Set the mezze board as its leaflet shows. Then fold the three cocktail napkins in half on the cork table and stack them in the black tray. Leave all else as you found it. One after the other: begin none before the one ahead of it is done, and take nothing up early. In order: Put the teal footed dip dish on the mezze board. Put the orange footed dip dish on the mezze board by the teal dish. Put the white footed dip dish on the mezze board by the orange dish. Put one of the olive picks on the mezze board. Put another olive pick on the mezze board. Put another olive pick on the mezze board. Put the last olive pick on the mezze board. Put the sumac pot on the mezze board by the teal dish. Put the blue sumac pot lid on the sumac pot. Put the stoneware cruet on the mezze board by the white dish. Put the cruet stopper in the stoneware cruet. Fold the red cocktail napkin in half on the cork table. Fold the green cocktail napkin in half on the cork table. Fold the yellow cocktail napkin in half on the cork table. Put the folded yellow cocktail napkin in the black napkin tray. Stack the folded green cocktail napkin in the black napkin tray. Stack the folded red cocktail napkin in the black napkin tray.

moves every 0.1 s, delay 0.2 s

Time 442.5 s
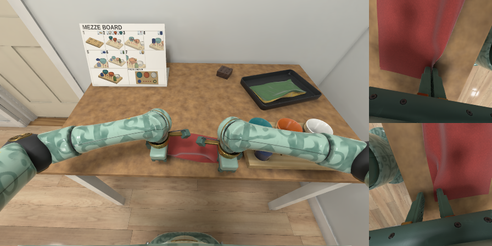C551 R534632310500600504504496600026e603574286 L480633320500600509495509401002e412577293 E500552

hold
R500502500500500500497
R500502501
R500502501500500500497
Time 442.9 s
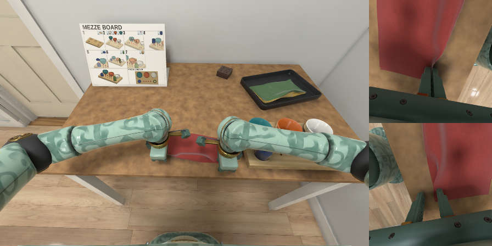C551 R534632310500600503504497600026e602574286 L480633320500600509495509401002e412577293 E500552

R500502501
R500502501499500500497
hold
R500502501500500500497
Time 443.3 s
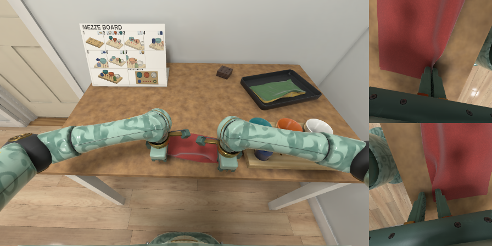C551 R534632311500600504504496600018e602574286 L480633320500600509495509401002e412577293 E500552

hold
R500502501499500500497
hold
R500502501500500500497
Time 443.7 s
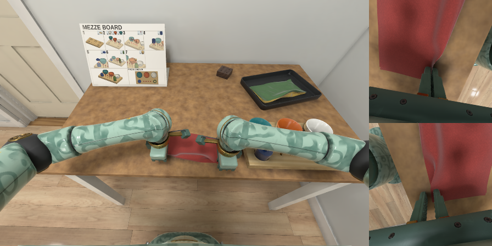C551 R534632311500600504504496600015e602574287 L480633320500600509495509401002e412577293 E500552

R501502502
R501502501500500500497
hold
R500502501
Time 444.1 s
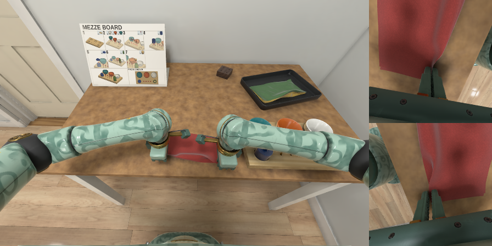C551 R534632312500600504504496600000e602574287 L480633320500600509495509401002e412577293 E500552

hold
R500502502
hold
R500503502
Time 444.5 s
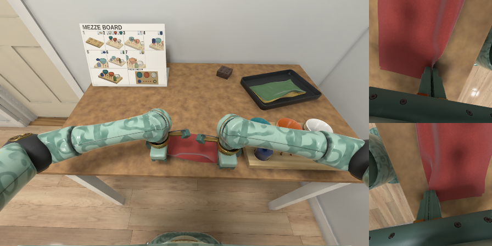C551 R534632312500600504504496600000e602574287 L480633320500600509495509401002e412577293 E500552

hold
hold
R501500501500500500526
R501498501
R500498501
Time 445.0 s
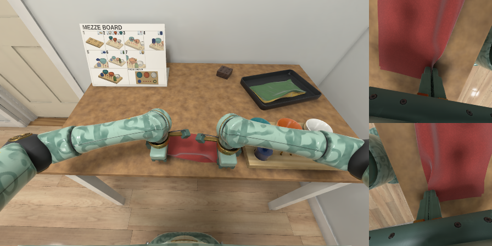C551 R534632313500600504504496600000e602574287 L480633320500600509495509401002e412577293 E500552

R500497500
R500497498499500501500
R500498497
R500499497
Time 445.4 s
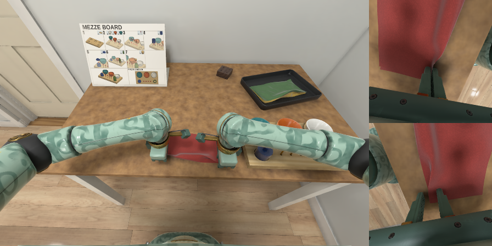C551 R534632313501600504504496600026e602573287 L480633320500600509495509401002e412577292 E500552

R500499497
R500500498499500500500
R500500498
hold
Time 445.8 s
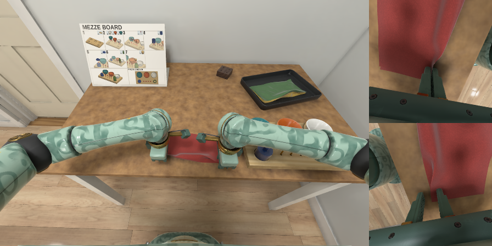C551 R534631312500600503504497600026e602573287 L480633320500600509495509401002e412577292 E500552

hold
R500500499
hold
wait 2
R500501500
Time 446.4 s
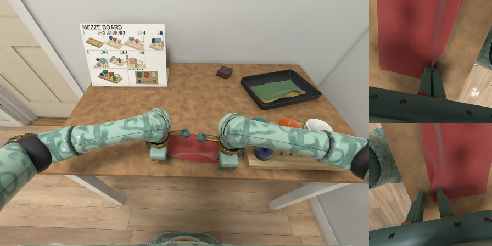C551 R534631311500600502504498600026e602573287 L480633320500600509495509401002e412577292 E500552

R500502499
R500503499
R500503499
R500503500
R500503500
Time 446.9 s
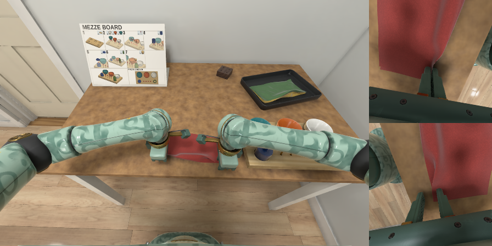C551 R534632311500600502504498600026e602574287 L480633320500600509495509401002e412577292 E500552

hold
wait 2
R500501500499500500508
R500498500
R500497501500500500500
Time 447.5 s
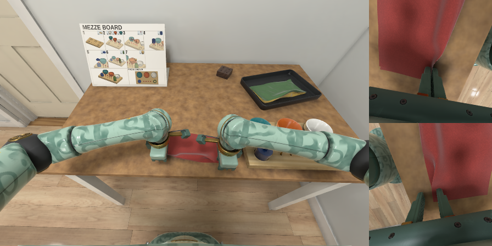C551 R534632311500600502504498600026e602574287 L480633320500600509496509401002e412577293 E500552

R500496503
R500497506501500500500
R500498508
R500499508501500500500
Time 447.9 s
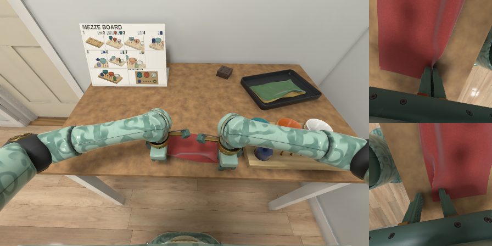C551 R534631311500600502504498600034e602573287 L480633320500600509495509401002e412577292 E500552

R500500506
R500502503501500500500
R500504501
R500504500
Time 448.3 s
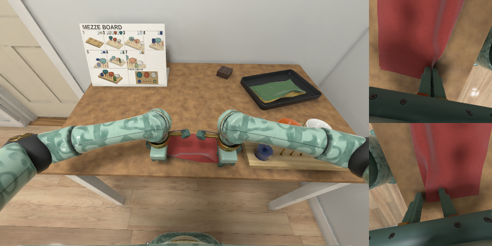C551 R534631315500600503504497600034e602573288 L480633320500600509495509401002e412577292 E500552

R500504500
hold
hold
hold
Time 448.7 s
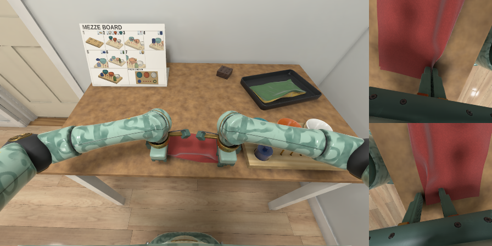C551 R534632315500600504504496600034e601574287 L480633320500600509495509401002e412577293 E500552

hold
R500502499500500500497
R500502500
R500502500499500500497
hold
R500502499499500500497
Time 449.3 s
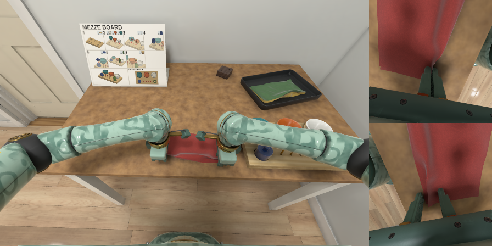C551 R534632315500600504504496600031e601574287 L480633320500600509495509401002e412577293 E500552

hold
R500502499500500500497
hold
R500502499499500500497
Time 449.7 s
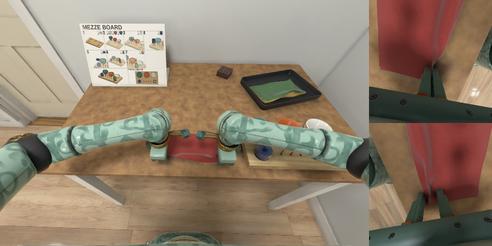C551 R534632315500600504504496600026e601574288 L480633320500600509495509401002e412577293 E500552

hold
R500502499499500500497
hold
R500502499500500500497
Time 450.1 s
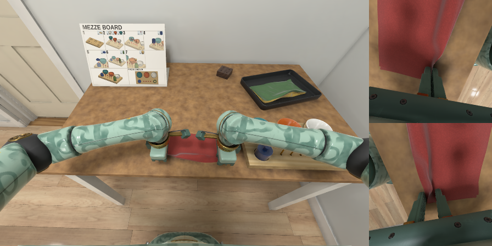C551 R534632315500600504504496600021e601574288 L480633320500600509495509401002e412577293 E500552

hold
R500502500500501500497
hold
R501502500500500500497
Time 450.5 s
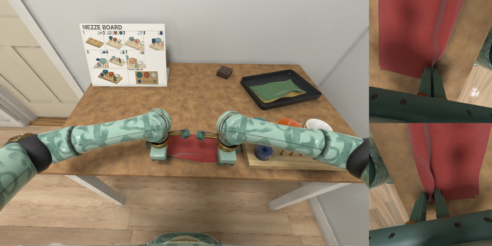C551 R534632315500600504504496600017e601574288 L480633320500600509495509401002e412577293 E500552

hold
R501502501500500500497
hold
R501502501500500500497
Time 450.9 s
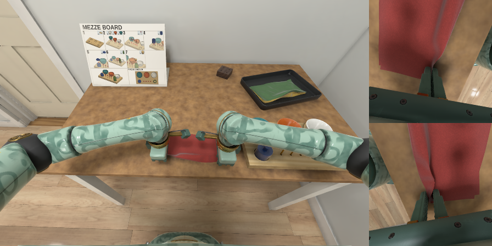C551 R534632315500600504504496600013e601574288 L480633320500600509495509401002e412577293 E500552

hold
R500502500500500500497
hold
hold
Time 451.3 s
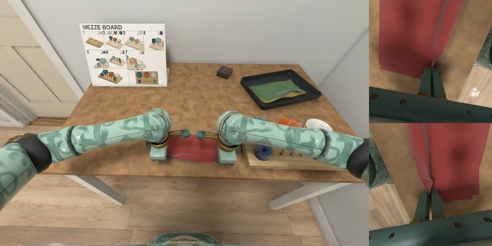C551 R534632315500600504504496600007e601574288 L480633320500600509495509401002e412577293 E500552

R500502500
R500502501
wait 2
R501502502
hold
R500502502
R500502502
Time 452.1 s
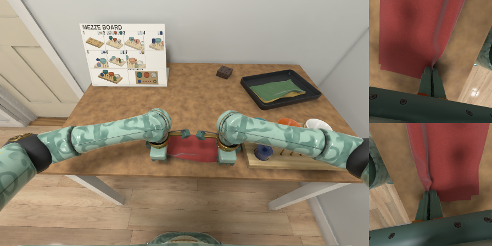C551 R534632315500600503504497600002e601574288 L480633320500600509495509401002e412577293 E500552

hold
R500502502
hold
R500502502
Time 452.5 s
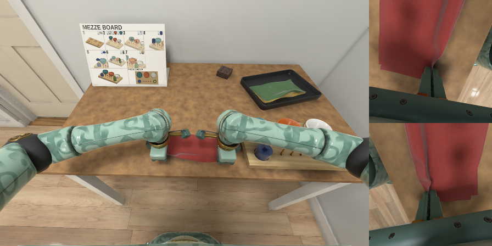C551 R534632316500600503504497600002e601573288 L480633320500600509495509401002e412577293 E500552

R500502502
R500502503
hold
hold
R500502502
